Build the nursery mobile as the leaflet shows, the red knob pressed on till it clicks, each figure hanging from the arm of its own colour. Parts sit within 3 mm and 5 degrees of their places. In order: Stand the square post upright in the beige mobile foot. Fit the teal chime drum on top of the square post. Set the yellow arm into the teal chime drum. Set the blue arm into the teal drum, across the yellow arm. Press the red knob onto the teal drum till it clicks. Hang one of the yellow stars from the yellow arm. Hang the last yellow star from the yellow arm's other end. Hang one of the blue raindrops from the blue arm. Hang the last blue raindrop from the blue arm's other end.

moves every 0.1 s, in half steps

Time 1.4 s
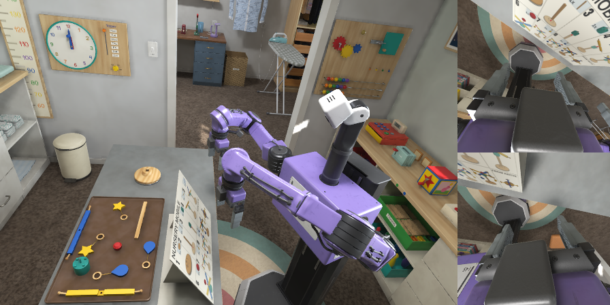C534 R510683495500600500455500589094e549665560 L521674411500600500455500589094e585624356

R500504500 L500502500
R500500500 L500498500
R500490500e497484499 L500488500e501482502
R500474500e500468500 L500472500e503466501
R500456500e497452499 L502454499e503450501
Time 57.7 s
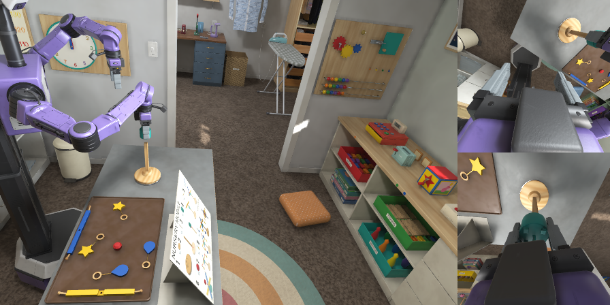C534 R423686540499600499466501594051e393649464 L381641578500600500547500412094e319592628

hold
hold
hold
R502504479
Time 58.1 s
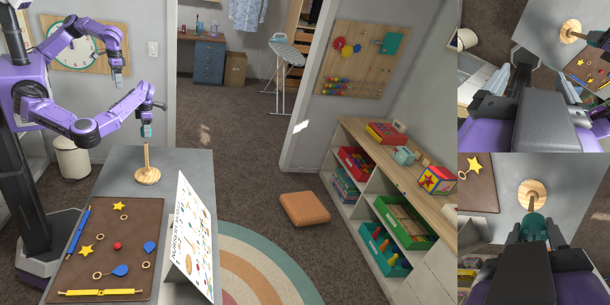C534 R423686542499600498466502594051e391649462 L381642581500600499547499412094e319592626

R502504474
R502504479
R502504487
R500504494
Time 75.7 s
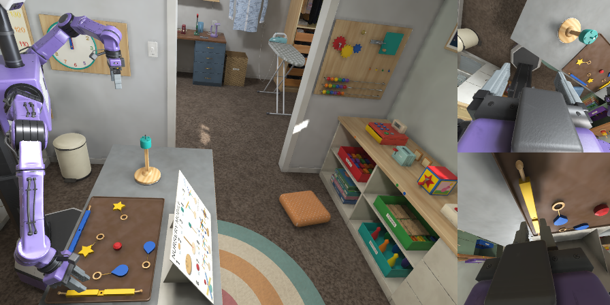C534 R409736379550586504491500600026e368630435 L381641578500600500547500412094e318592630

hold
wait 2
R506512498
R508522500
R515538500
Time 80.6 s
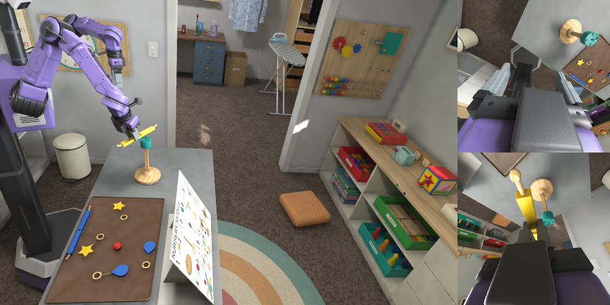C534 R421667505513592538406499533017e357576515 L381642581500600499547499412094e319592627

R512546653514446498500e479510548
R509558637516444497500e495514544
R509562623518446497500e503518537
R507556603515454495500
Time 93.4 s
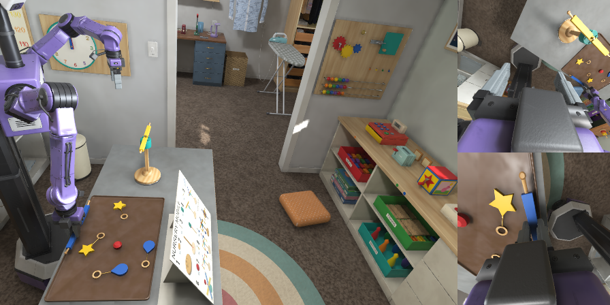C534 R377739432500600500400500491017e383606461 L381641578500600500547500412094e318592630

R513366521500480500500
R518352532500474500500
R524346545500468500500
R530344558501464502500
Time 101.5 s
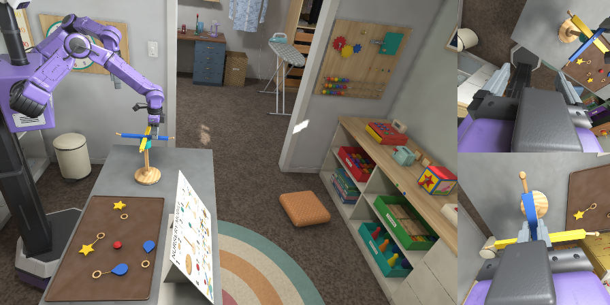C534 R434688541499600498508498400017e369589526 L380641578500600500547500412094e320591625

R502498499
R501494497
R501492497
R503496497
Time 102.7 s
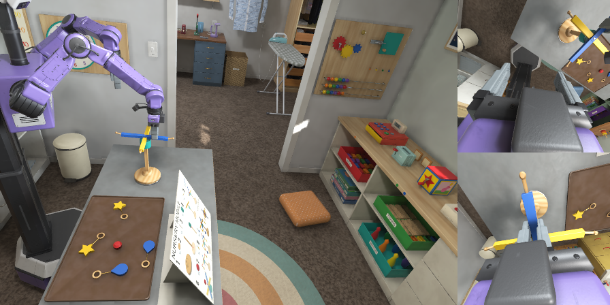C534 R434688541499600498508498400017e369589526 L380641578500600500547500412094e320591625

R504510499
R504506499
R504500499
R504496499
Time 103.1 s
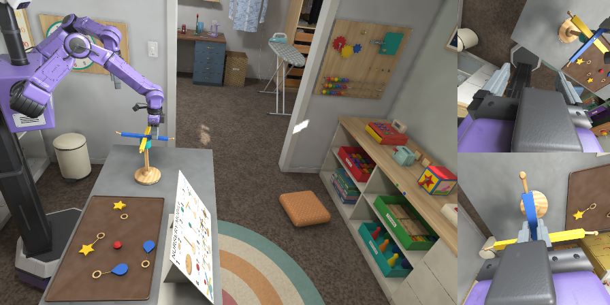C534 R434688541499600498508498400017e369589526 L380641578500600500547500412094e320591625

R504492499
R502490499
hold
hold
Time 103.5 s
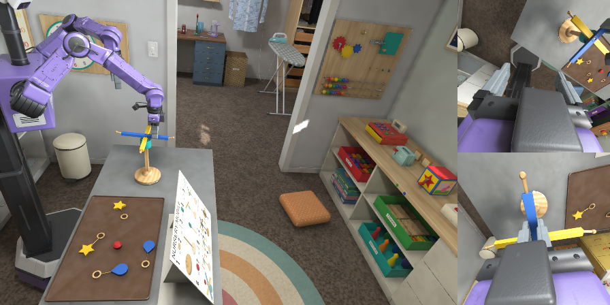C534 R434687541500600498508498400017e368588525 L381641578500600500547500412094e320591625

hold
hold
hold
hold
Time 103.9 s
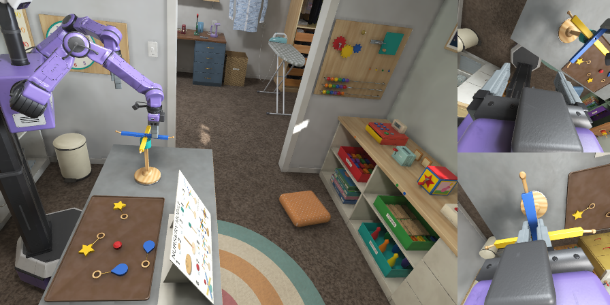C534 R434687541500600498508498400017e368588525 L381641578500600500547500412094e320591625

hold
R502502499501500497500
hold
R504504501502500493500e472488517
R504508501502500493500e473488515
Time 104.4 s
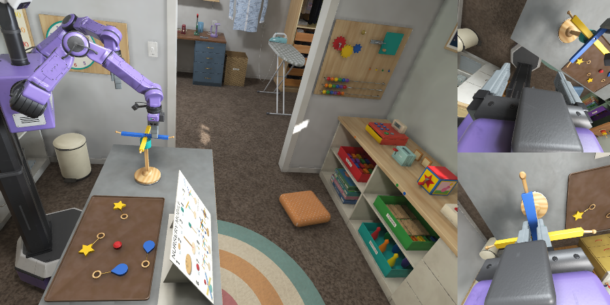C534 R434687541502600498508498400017e368587525 L381641578500600500547500412094e320591625

R503514501e476490516
R502516499e477496520
R502516499e478498524
R504514499e478500524
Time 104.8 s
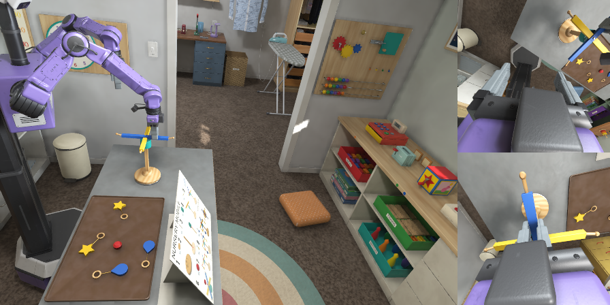C534 R434689541504600499508499400017e368587524 L381641578500600500547500412094e320591625

hold
hold
R502504499
hold
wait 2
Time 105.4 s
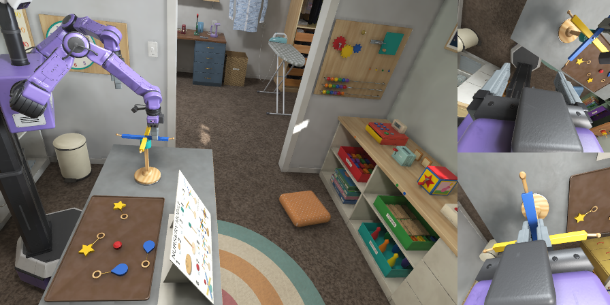C534 R434690541504600499508499400017e368587524 L381641578500600500547500412094e320591625

R502502499500500500519
hold
hold
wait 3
R502496499
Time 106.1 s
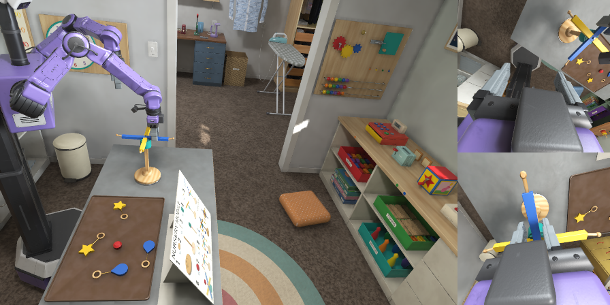C534 R434689541504600499507498400036e368587524 L381641578500600500547500412094e320591625

R502486499
R500468500
R499452498500498500500
R497438484498494501500
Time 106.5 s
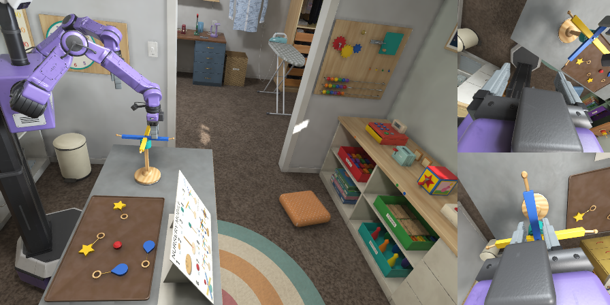C534 R434686541504600499508498400036e366586524 L381641578500600500547500412094e320591625

R495434464497488503514
R491442430494480506500
R489454397492472509500
R486474362489464512500
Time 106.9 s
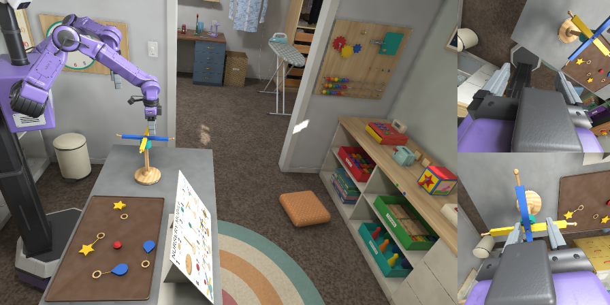C534 R432676533502600496516496401050e363581519 L381641578500600500547500412094e320591625

R485490337490460514500
R485506324488460514500
R484518321490462514500
R484530321490464514500
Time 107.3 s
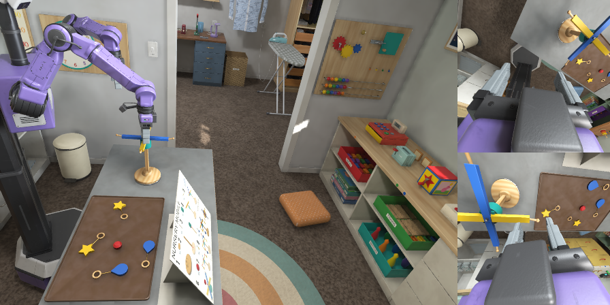C534 R429675508497599490536492407050e364577506 L381641578500600500547500412094e320591625

R485540323490464514500
R486554326490466514500e508500460
R487564330492466513500e515506460
R487576337492468513500
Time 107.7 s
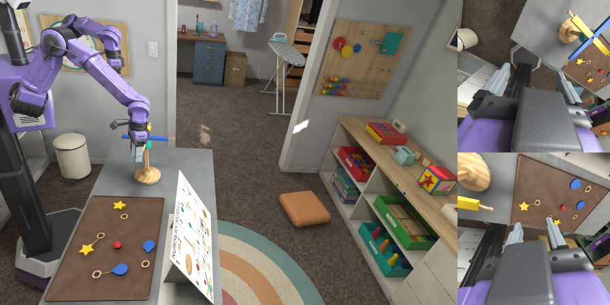C534 R426682481492598485553491416050e369579495 L381641578500600500547500412094e320591625

R488588340494468514500
R489600349493470513500
R491612356493470513500
R492624366493470513500
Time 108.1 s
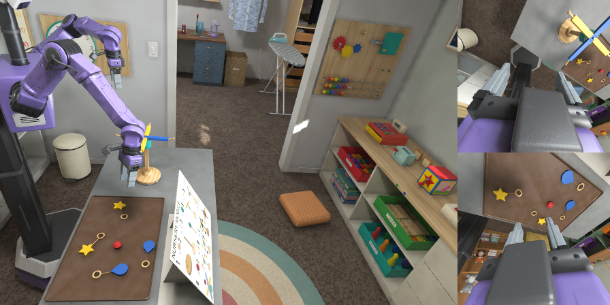C534 R423695458487597480567493426050e377587483 L381641578500600500547500412094e320591625

R493634376493472513500
R497644388495472512500
R498650400495474512500
R499646416497476511500
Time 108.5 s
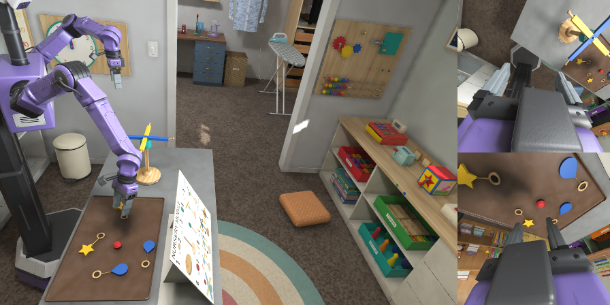C534 R421715439483595475577497437050e386602472 L381641578500600500547500412094e319591625

R501634430497480509500
R504608451498484507500
R506582467497488505500
R508552485
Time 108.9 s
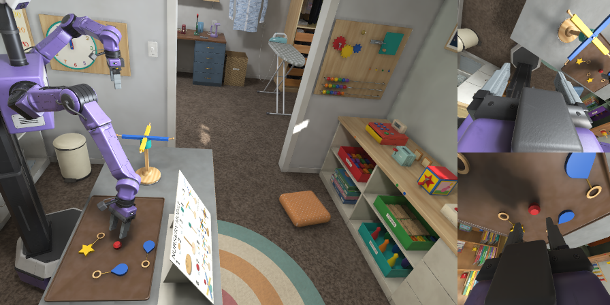C534 R420733429481594473583501444050e391617467 L380641577500600500547500412094e319591626

R508528498
hold
hold
hold
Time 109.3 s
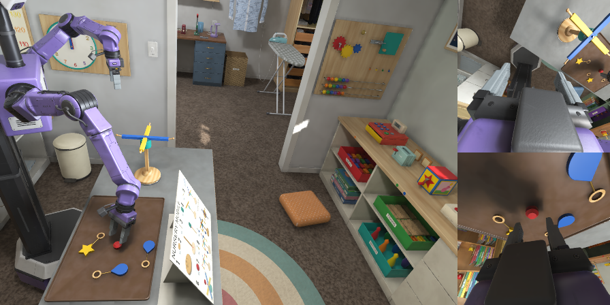C534 R420737427481594472584501445050e392618469 L380641576500600501547500412094e318592629

hold
hold
hold
R504504499
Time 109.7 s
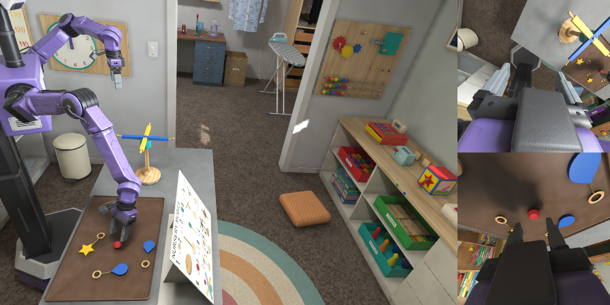C534 R421736430481594471584500445050e393618471 L381641579500600500547500412094e318592630

hold
hold
hold
R504518486
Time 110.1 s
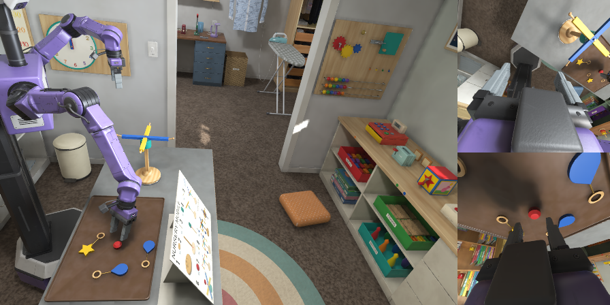C534 R421735430481594471584500445050e392618469 L381641579500600499547499412094e318592628

R503528484
R500546481
R500562481502502499500
R500570481
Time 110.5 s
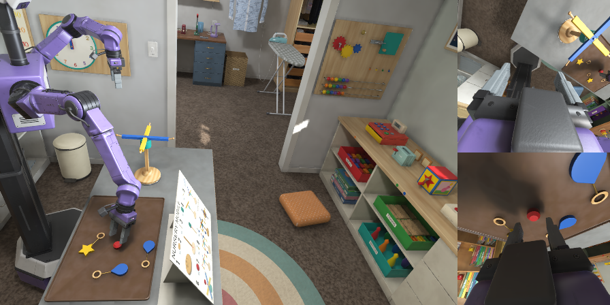C534 R420739428481594471584500445050e392623466 L381641579500600500547500412094e319591626

R502572485
R503560489
R505546494
hold
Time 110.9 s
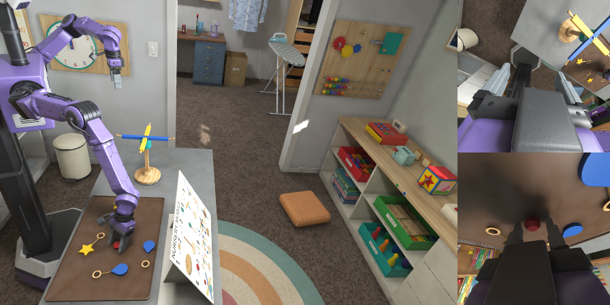C534 R419748425481594472583500444050e393631464 L380641577500600500547500412094e319591625

R508518504
hold
R509508508501500502460
R507506508501500502460
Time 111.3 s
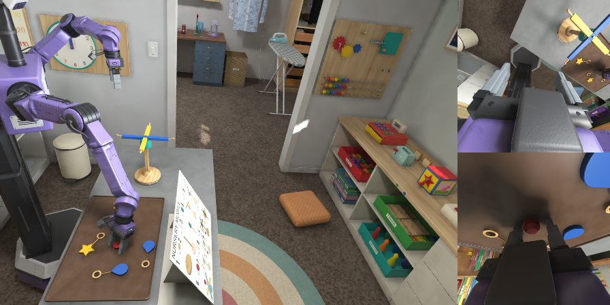C534 R419749425481594472583500444041e393631465 L380641576500600500547500412094e319592627

R507506508499500503460
hold
hold
hold
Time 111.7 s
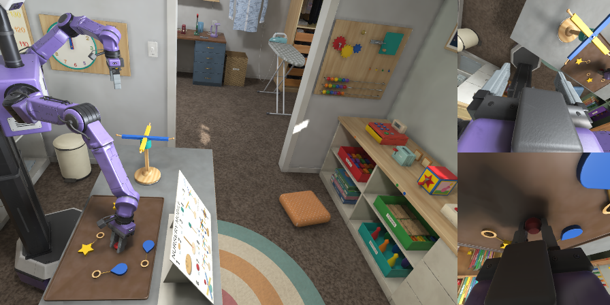C534 R419749425481594472583500444031e394629468 L380641577500600500547500412094e318592630

hold
hold
hold
hold
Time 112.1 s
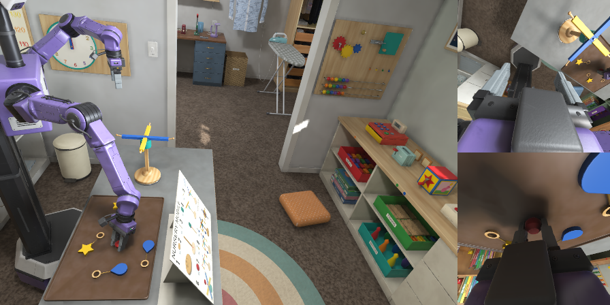C534 R419749426480594472583501445031e394630468 L381641579500600500547500412094e318592630

R504506492
R504506492502500499510
R504506492502500499508
R505506494
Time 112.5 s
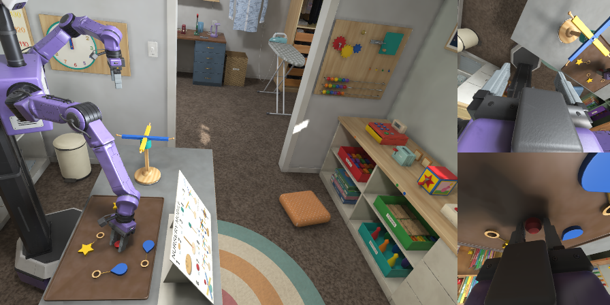C534 R419749426481594472583501444039e394630467 L381641579500600500547500412094e318592629

R505504496
R505502496
hold
hold
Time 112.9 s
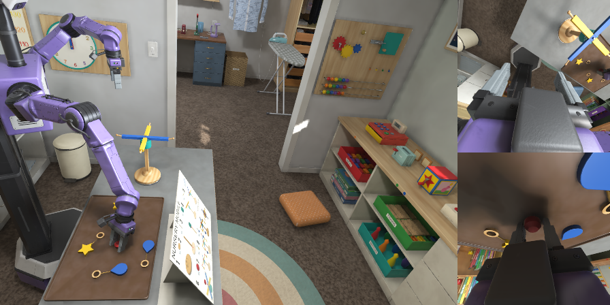C534 R419748426481594472583501444039e393629466 L381641578500600500547500412094e318592628

hold
hold
hold
R505504503498500501461
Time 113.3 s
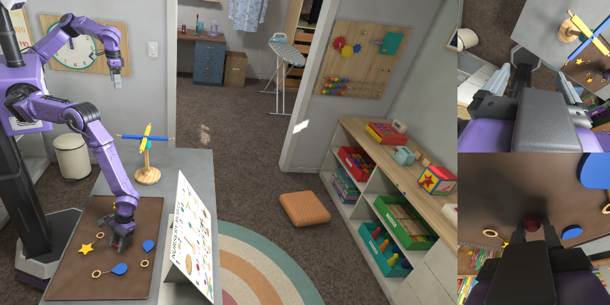C534 R419749425481594473583501444039e394629467 L381641577500600500547500412094e318592629

hold
hold
hold
hold
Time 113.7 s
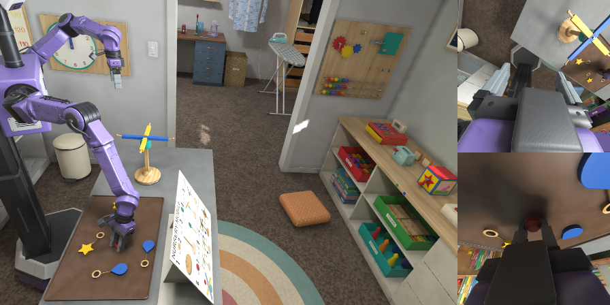C534 R419749425481594472583500444031e394628468 L381641577500600500547500412094e318592630

hold
hold
hold
hold
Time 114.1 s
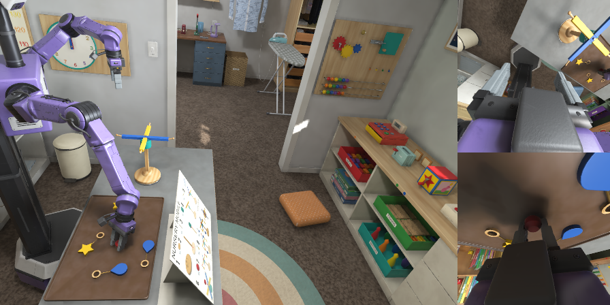C534 R419748426481594472583500444031e394629468 L381641578500600500547500412094e318592630

R505506494503500501510
R505506496501500502509
hold
R505508496500500500500
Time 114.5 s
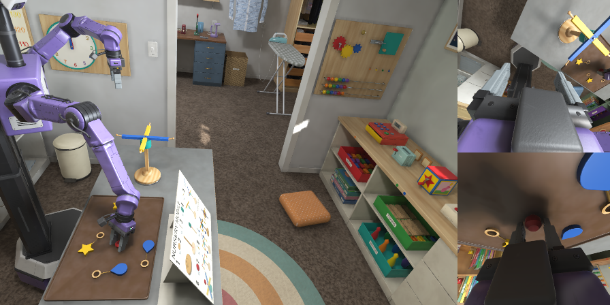C534 R419748426480594472583501444040e394629467 L381641578500600500547500412094e318592629

hold
R507506502
R508506506
R512506511
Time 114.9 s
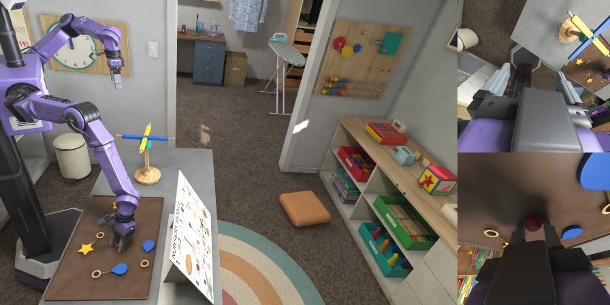C534 R419748426481594472583501444040e394629467 L381641578500600500547500412094e318592629

R512506513
hold
hold
hold
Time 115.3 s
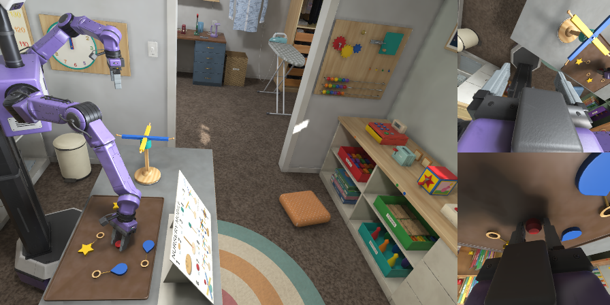C534 R420749427481594472583501444040e394629469 L381641577500600500547500412094e318592630

R507504502500500500460
R506504500
hold
hold
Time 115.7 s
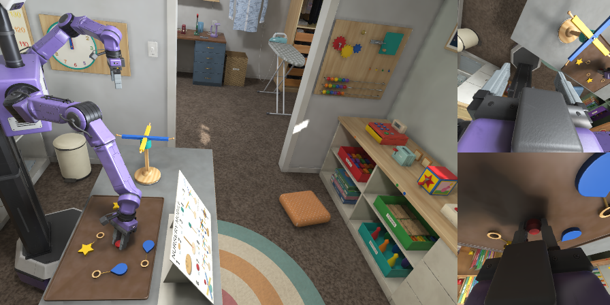C534 R420749428481594472583500444031e394629469 L381641578500600500547500412094e318592630

hold
hold
R503498497
R504488499
